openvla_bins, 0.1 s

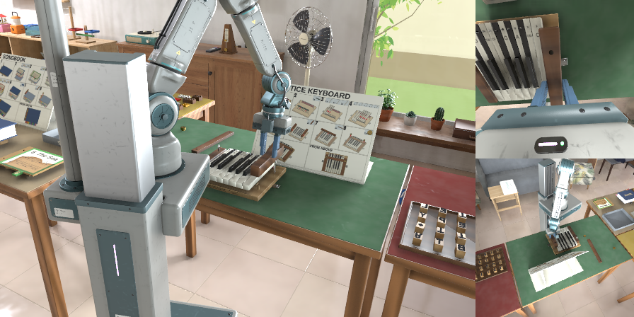R 99 -19 1280, -8 94 33, 89 22 -41, 30. Base. Camera 1431, 2 -90 -43

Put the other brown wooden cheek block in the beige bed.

128 129 129 128 128 128 3 128 128 128
